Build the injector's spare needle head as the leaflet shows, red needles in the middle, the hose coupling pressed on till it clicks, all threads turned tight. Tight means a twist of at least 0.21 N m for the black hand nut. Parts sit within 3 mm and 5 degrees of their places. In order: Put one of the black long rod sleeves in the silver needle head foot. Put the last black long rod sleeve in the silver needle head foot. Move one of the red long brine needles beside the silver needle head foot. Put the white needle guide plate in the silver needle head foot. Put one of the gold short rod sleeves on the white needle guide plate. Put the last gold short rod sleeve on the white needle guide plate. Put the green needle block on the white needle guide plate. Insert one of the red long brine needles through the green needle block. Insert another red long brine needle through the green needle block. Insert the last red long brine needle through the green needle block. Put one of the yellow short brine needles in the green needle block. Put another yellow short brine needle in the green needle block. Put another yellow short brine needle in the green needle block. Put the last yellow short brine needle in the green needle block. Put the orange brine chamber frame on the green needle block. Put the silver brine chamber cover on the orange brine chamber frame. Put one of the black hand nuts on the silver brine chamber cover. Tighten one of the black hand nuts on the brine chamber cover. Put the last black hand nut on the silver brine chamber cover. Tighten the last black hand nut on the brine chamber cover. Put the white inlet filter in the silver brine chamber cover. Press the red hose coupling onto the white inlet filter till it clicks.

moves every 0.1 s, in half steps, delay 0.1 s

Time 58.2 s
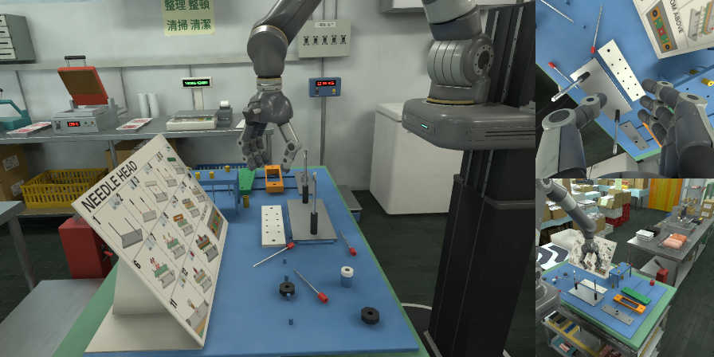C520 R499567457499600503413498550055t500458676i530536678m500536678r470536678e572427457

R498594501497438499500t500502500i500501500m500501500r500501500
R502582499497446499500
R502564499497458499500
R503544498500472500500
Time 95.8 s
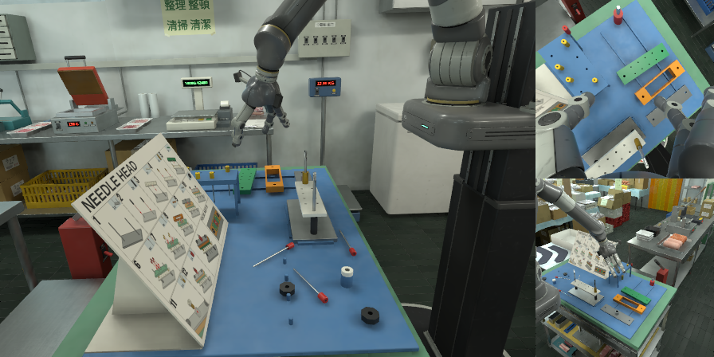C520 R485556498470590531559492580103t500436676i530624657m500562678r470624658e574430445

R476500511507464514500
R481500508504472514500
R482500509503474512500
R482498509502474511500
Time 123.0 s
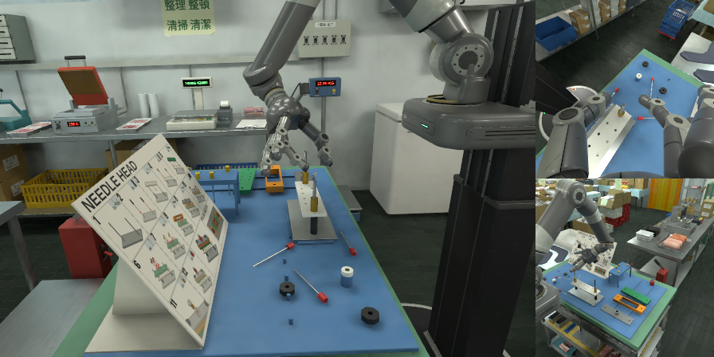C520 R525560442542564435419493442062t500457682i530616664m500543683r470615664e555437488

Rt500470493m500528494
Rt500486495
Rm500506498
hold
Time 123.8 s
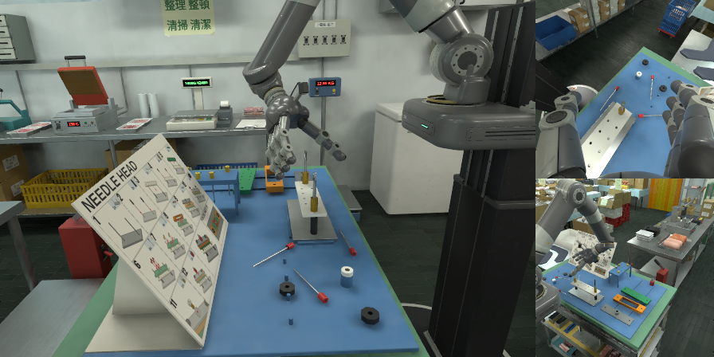C520 R524559444541565436418494443144t500415677i530582679m500582679r470582679e556436490

R452480597521518510500t500507499i500489500m500489500r500489500
R446482606524520510500t500507500i500488500m500488500r500488500
R445486609524520510500t500507500i500488500m500488500r500488500
R444490610524520508500t500508500i500488500m500488500r500488500
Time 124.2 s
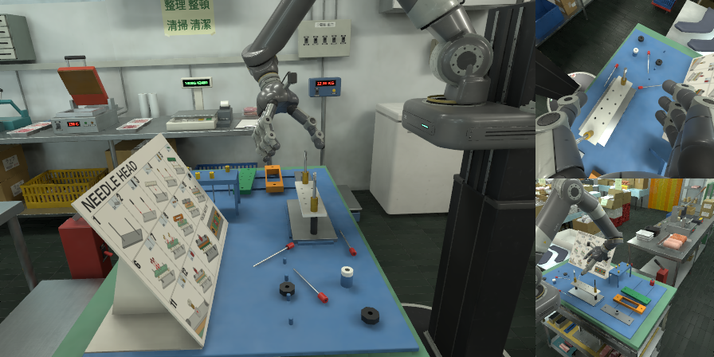C520 R513556464528576442412496453121t500424676i530569678m500568678r470568678e562432491

R444496610524520508500t500508500i500488500m500488500r500488500e500502514
R441500609526518507500t500509500i500488500m500488500r500488500e497506514
R443502608526520507500t500510500i500488500m500488500r500488500e492510510
R443506606527520508500t500510500i500489500m500490500r500490500e487512506
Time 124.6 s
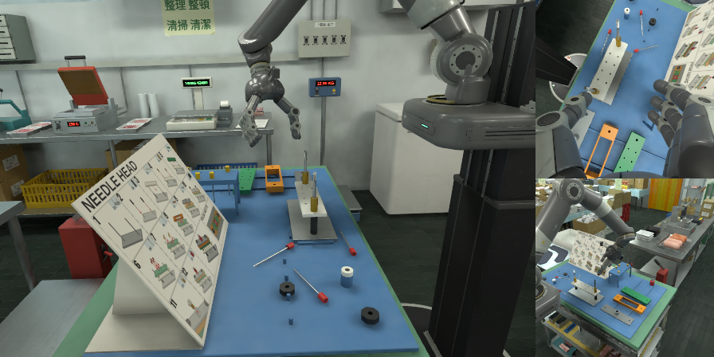C520 R500554488515587453406498466097t500433676i530554678m500553678r470553678e562432494

R446518599526520507500t500511500i500495500m500495500r500495500e479516504
R450538591528520505500t500511500i500496500m500496500r500496500e469524504
R455560583528520505500t500511500i500498500m500498500r500498500e458534487
R460578573527520504500t500500499i500499500m500499500r500499500e446546473
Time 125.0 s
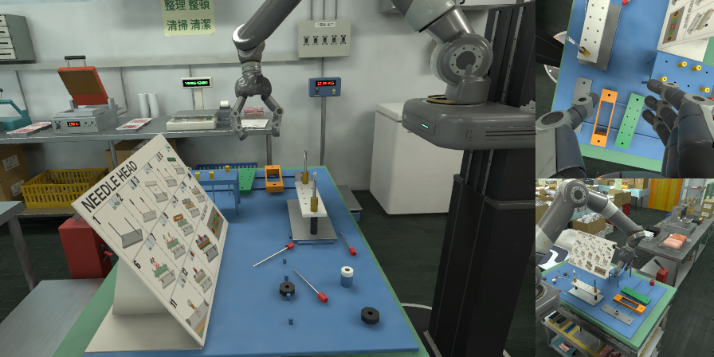C520 R489559511505595469402499480077t500445676i530545678m500545678r470545678e558437496

R461588564528520503500t500502500i500497500m500497500r500497500e437558463
R464594561528520503500t500503500i500499500m500499500r500499500e438564465
R469590554526518502500t500505500e441566462
R477576544521514503500t500505500i500501500m500501500e452560467
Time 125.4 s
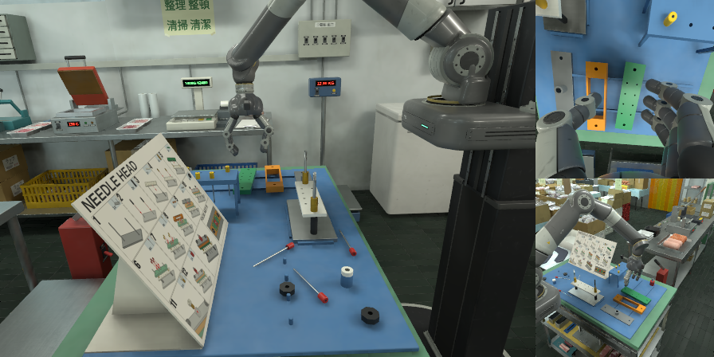C520 R480577527501599487400500496070t500449676i530542678m500542678r470542678e545449491

R482556531516510502500t500502500i500499500m500499500e467546479
R489536519511508502500t500504500i500498500m500498500r500498500e481530489
R494520509508504502500t500502500i500501500m500501500r500501500e490514492
R497508502i500501500m500501500r500501500e497504495
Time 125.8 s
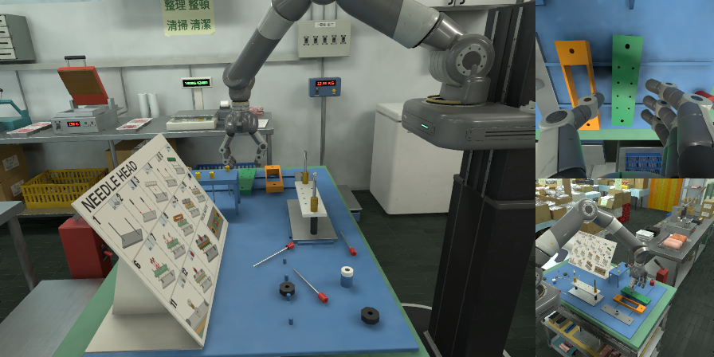C520 R476589535500600498400500504066t500453676i530542678m500542678r470542678e537460487

Re499500496
hold
hold
hold
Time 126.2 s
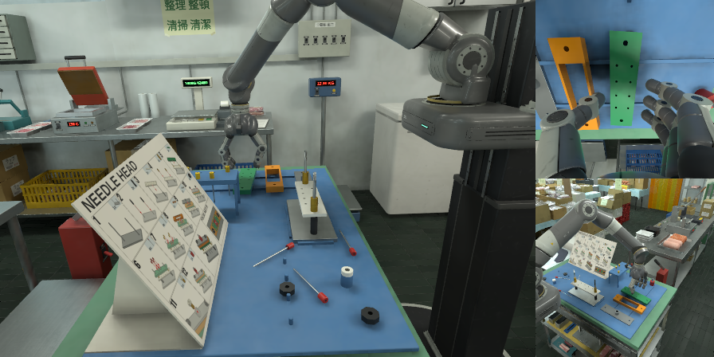C520 R475590535500600500400500505065t500454676i530543678m500542678r470543678e536460486

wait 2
R503512501
R503524501
R503538501
R501548502
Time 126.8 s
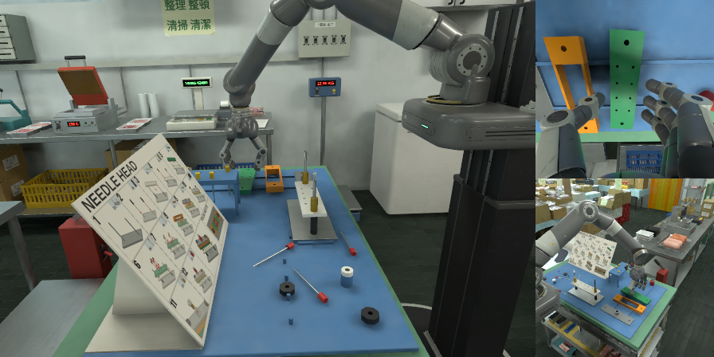C520 R476594535500600500400500505065t500454676i530543678m500543678r470543678e535462486

R500546500497500499500
R500536500
R500524500500500500500
R500514500
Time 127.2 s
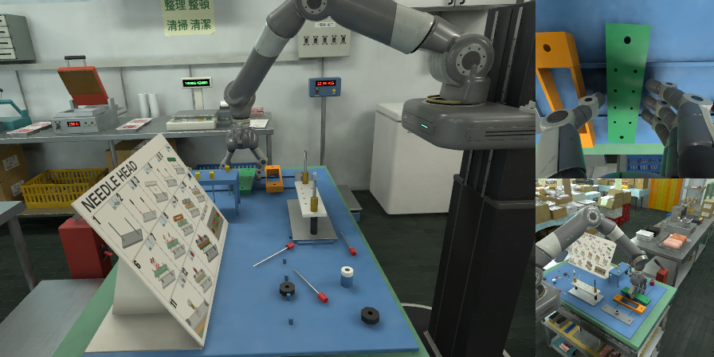C520 R476603535501600499400501505065t500454676i530543678m500543678r470543678e532468488

R500506500
hold
hold
hold
Rt500504500i500496500m500496500r500496500
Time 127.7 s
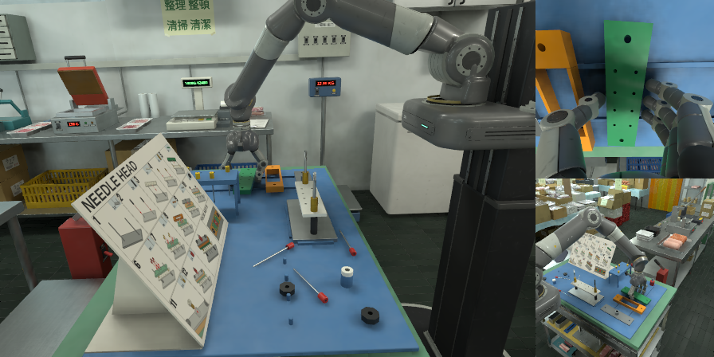C520 R476604535500600499400500505065t500454676i530543678m500543678r470543678e532469488

Rt500505500i500495500m500495500r500495500
Rt500505500i500495500m500495500r500495500
Rt500505500i500495500m500495500r500495500
Rt500501500i500495500m500495500r500495500
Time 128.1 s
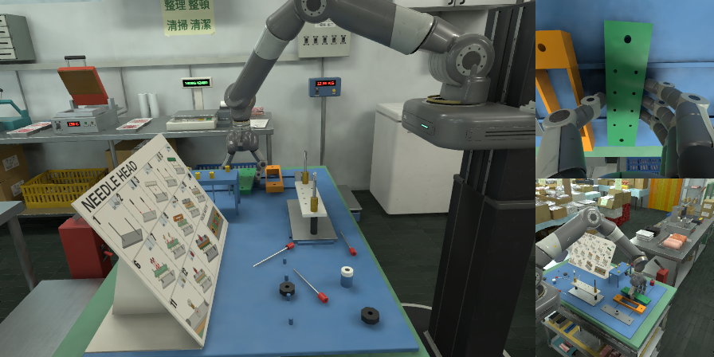C520 R476604535500600499400500505057t500458676i530538678m500538678r470538678e532469488

Ri500499500m500499500r500495500
Rt500505499i500498500m500498500r500499500
R502500499t500514497i500495499m500495499r500496499
Rt500521495i500491498m500491498r500492498
Rt500521495i500490498m500490498r500490498
Rt500521495i500488498m500489498r500489498
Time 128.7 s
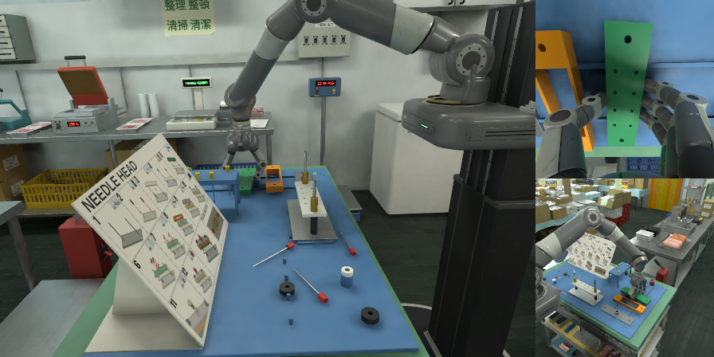C520 R476605535500600499400500505053t500460676i530536678m500536678r470536678e532469488

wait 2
R500496500
R500490500
R501468497
R506444491e521458491
R513416477e532436479
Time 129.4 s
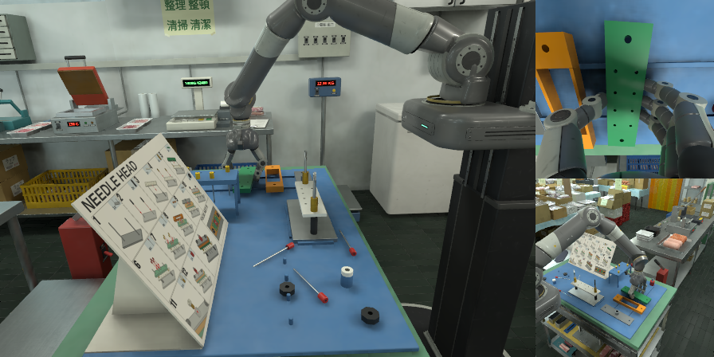C520 R476602535500600499400500505053t500460676i530536678m500536678r470536678e533467487

R520398462500498500500
R524390453e545426441
R527390446e551430439
R529398439501498497500e560430450
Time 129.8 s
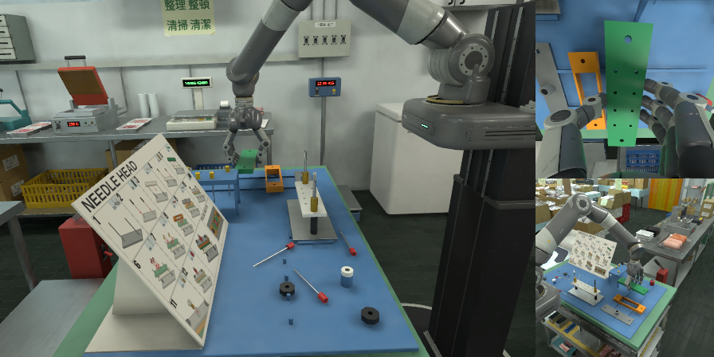C520 R480581528499600500400499504053t500460676i530536678m500536678r470536678e541452479

R535412433501496497500e563436453
R541434422e558448439
R545454409499498498500e557456438
R550474399499496498500e561460447
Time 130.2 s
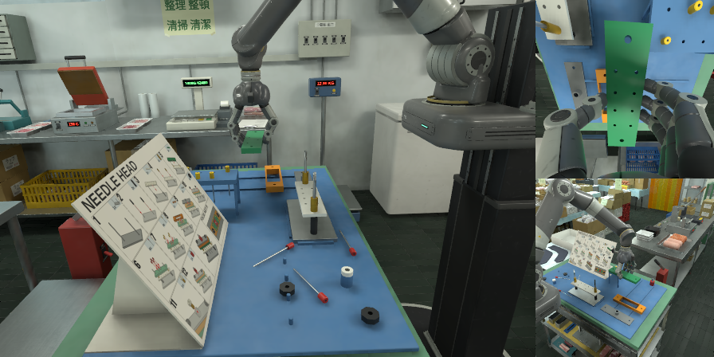C520 R487562513499600500400499502053t500460676i530536678m500536678r470536678e555437467

R556488393e564464455
R558496389501498497500e563468458
R556498390e560470464
R550498399499498498500
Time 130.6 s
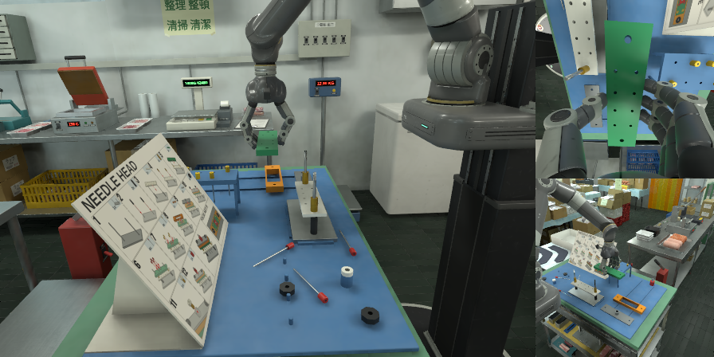C520 R499559490499600500400499500053t500460676i530536678m500536678r470536678e570429456

R545498412499496498500
R538498427e539494462
R531498438e534502451
R523500456e524504460
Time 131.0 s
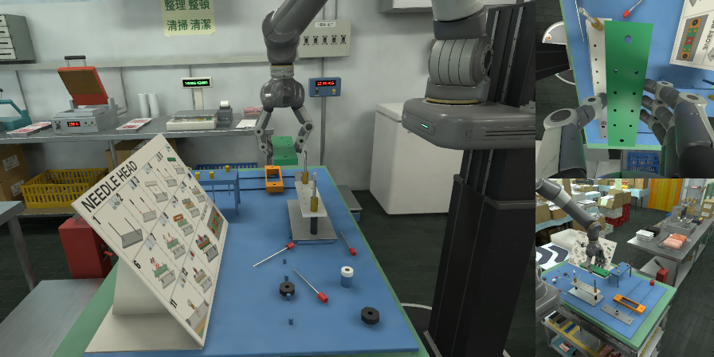C520 R509559470500600500400500499053t500460676i530536678m500536678r470536678e581425449

R514500474e515504476
R505498489e507502488
R501498497e502500496
hold
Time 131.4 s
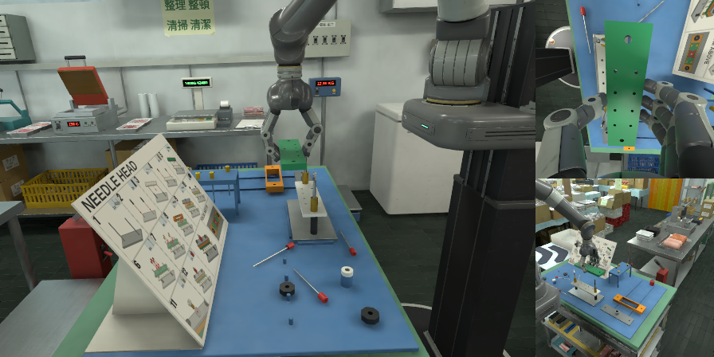C520 R513559463500600500400500499053t500460676i530536678m500536678r470536678e585425443

hold
hold
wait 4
R510498501
R520500501e514496496
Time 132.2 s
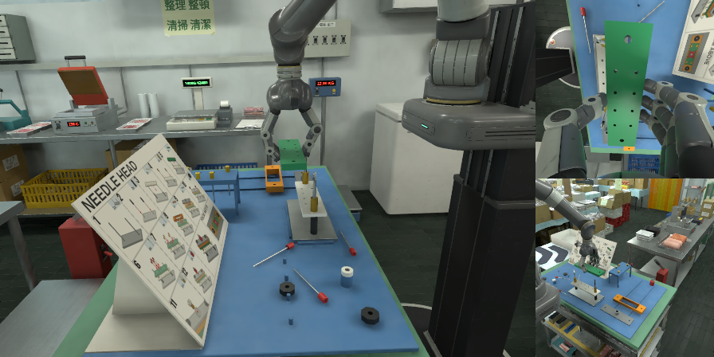C520 R513559463500600500400500499053t500460676i530536678m500536678r470536678e584425443

R534500501498498501500e524496489
R544502502e533492488
R544504502e531494489
R537506502501500502500e524498486
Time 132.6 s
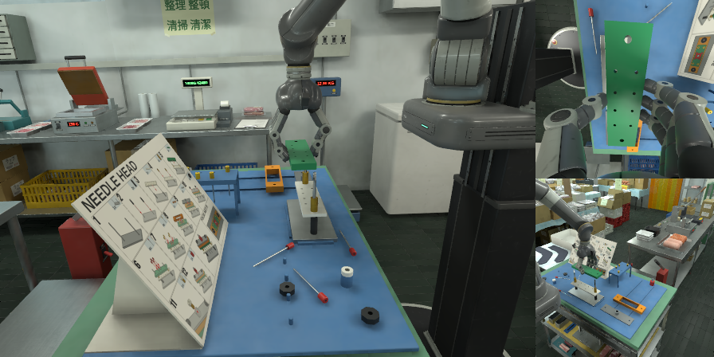C520 R519560463500600499400500498053t500460676i530536678m500536678r470536678e589424441

R524506501e515502483
R512504499e504506485
Re499506491
hold
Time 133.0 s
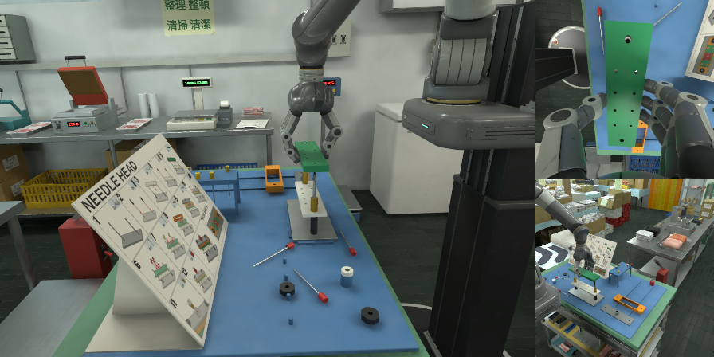C520 R525561463499600499400499498053t500460676i530536678m500536678r470536678e593424438

hold
hold
hold
R500500500e499506491
R500502500e497510485
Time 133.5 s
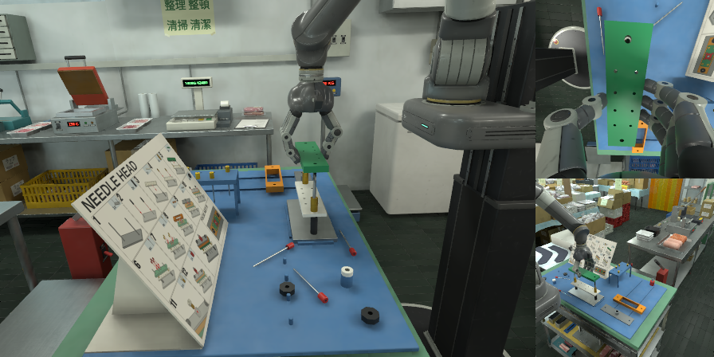C520 R525561463499600499400499498053t500460676i530536678m500536678r470536678e593424438

R500504500e496510483
R501506502e494510487
R501508502e493508493
R501508502
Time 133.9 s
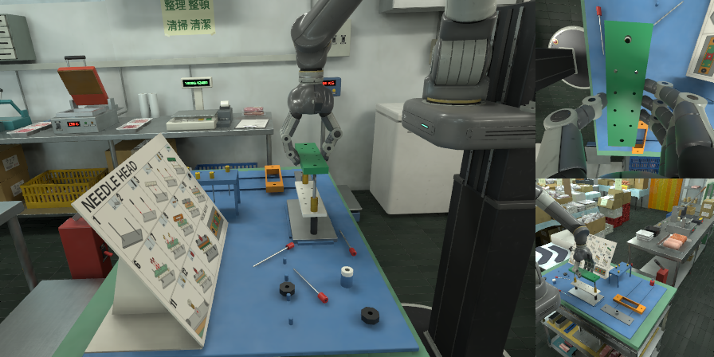C520 R525562463499600499400499498053t500460676i530536678m500536678r470536678e592426434

R500506500
hold
R500500500
hold
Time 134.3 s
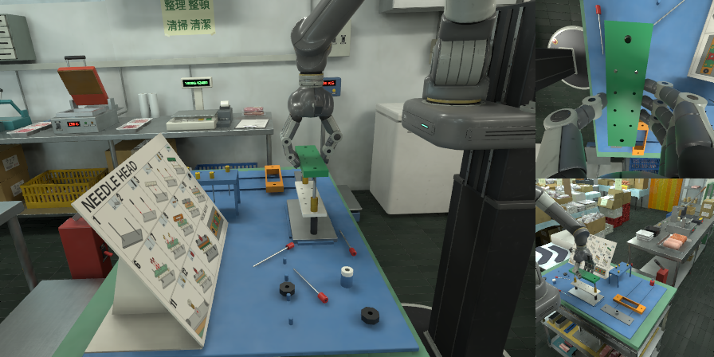C520 R525564463499600499400499498053t500460676i530536678m500536678r470536678e591427433

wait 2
R500506500
R500518500
R500534500
R500544500
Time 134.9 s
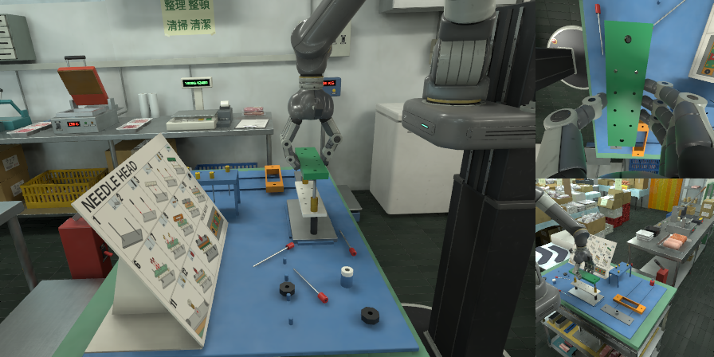C520 R525566463499600500400499498053t500460676i530536678m500536678r470536678e589428433

R501546502
R501542502
R500530500
R500516500
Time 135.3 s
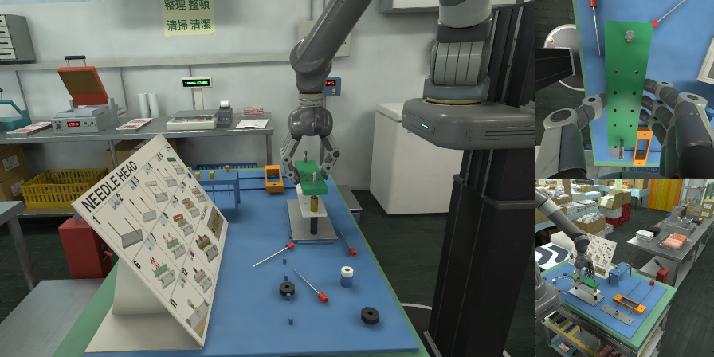C520 R525576463499600500400499498053t500460676i530536678m500536678r470536678e582433430

R500504500
hold
hold
R500500500499500498500t500510498i500494499m500494499r500494499
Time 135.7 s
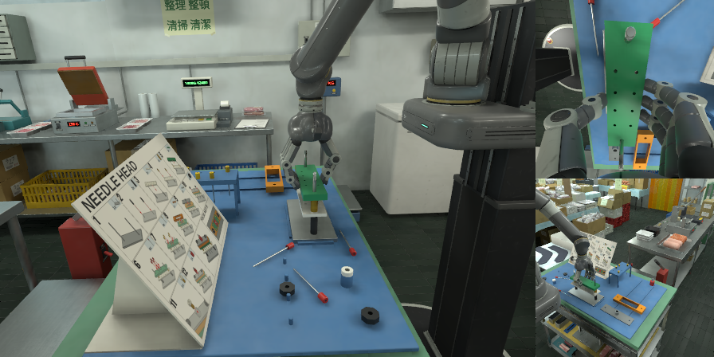C520 R525579463499600499400499498053t500460676i530536678m500536678r470536678e580434430

Rt500501500i500499500m500499500r500499500
Rt500498500i500501500m500501500r500501500
Rt500498500i500503500m500503500r500503500
Rt500497500i500504500m500504500r500504500
Rt500496500i500506500m500506500r500506500
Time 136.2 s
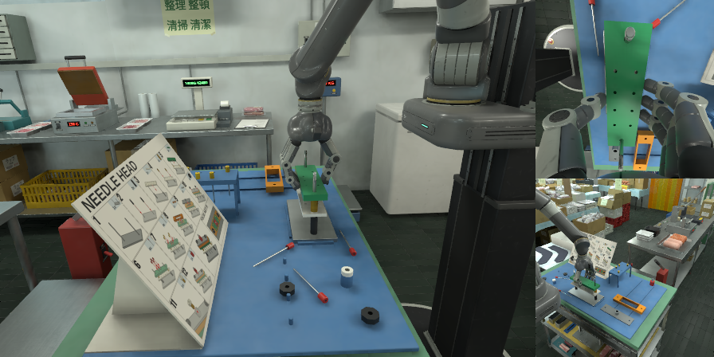C520 R525579463500600499400500498057t500458676i530538679m500538678r470538678e579434430

Rm500504500r500504500
Rt500498500i500503500
hold
hold
hold
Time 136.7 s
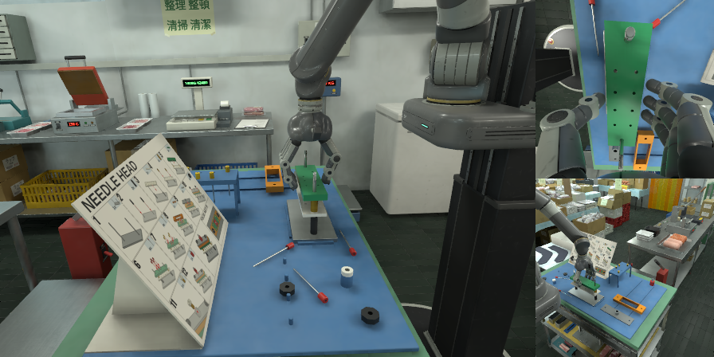C520 R525579463500600499400500498065t500455676i530543679m500543678r470543678e579434430

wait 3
R500494500
R500486500
R501478502
R500468500
R500466500
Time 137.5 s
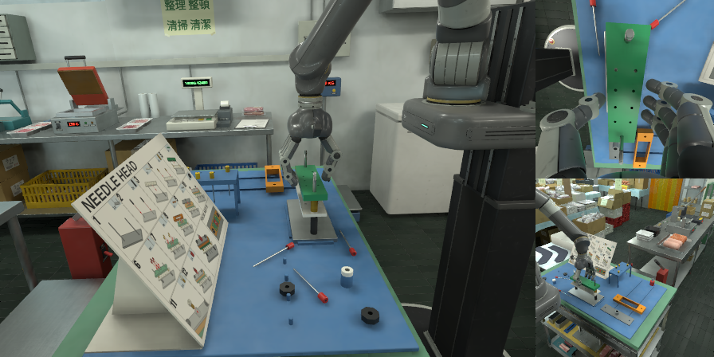C520 R525576463500600499400500498065t500455676i530543679m500543678r470543678e581433430

R500476500
R500488500500500500500
R500496500
hold
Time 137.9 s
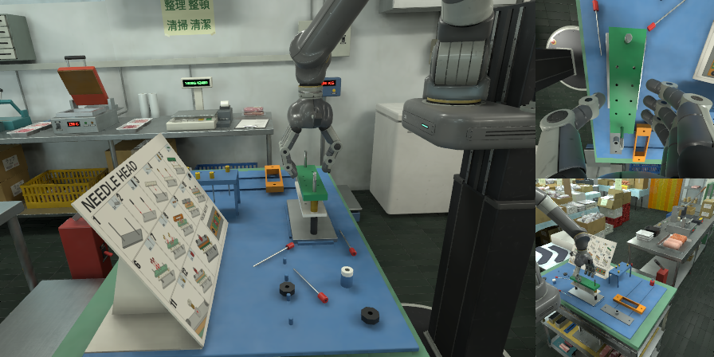C520 R525571463499600499400499498065t500455676i530543679m500543678r470543678e586430431

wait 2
Rt500498501i500504500m500503501r500505501
Rt500486504i500525502m500514503r500519501
Rt500469504i500546498m500530503r500554495
Rt500459499i500562486m500535500r500560489
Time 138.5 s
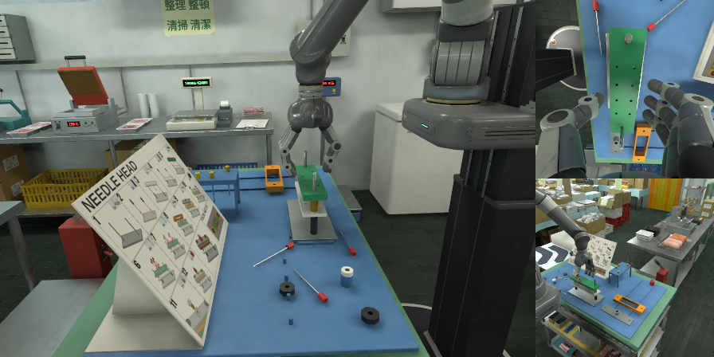C520 R525571463499600499400499498073t500451677i530551680m500547680r470549679e586430431

Rt500466496i500547484m500532496r500556479
Rt500480496i500528486m500520496r500528485
Ri500515490r500515489
Ri500512491r500508493
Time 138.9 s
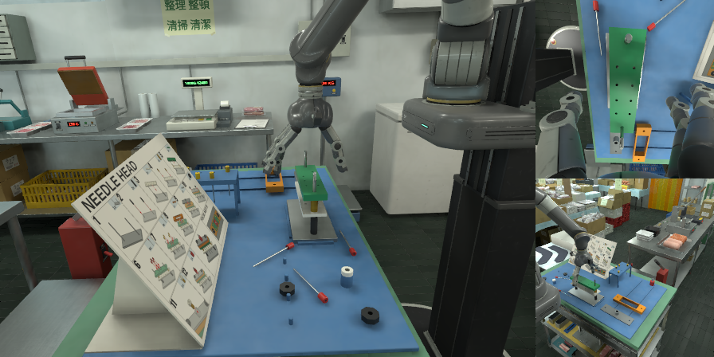C520 R525571463499600499400499498152t500411677i530613666m500587679r470617663e586430431

Rt500498499
R500492500500498500500t500507499m500491500
R499480498500496500500t500511499m500488500
R498466497500488500500t500510499m500489499
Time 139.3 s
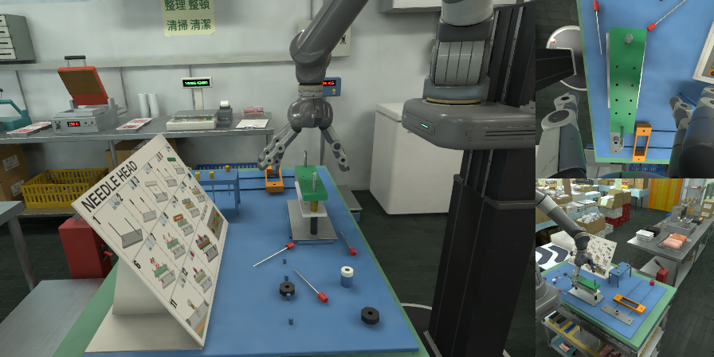C520 R525570463500600499400499497152t500410677i530623658m500588678r470624657e586430432

R498454494500476500500t500509499m500490499
R497456492500462500500t500508500m500489500e533474528
R495470489503450501500t500507500m500488500e522480529
R494484487503440501500t500507500m500487500e509488521
